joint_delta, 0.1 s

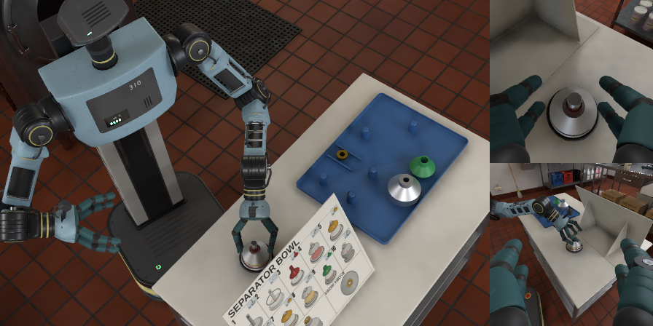R joints 10 37 22 127 -77 88 -123, 411 -197 343, 32 87 -37, 94 -34 3, 112, tips 19 -66 131, 19 66 131, -19 66 131, -19 -66 131. L joints 15 29 -28 108 36 -56 88, 551 104 87, 61 -45 -65, -59 -81 0, 67, tips 19 40 131, 19 -42 131, -19 -42 131, -19 43 131. Torso joints 675. Base. Camera 1246 -214 1627, -51 24 -83, 54 84 -9

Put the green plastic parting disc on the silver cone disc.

L489525556583466425583491t500495500i500504500m500505500r500495500 B500500500
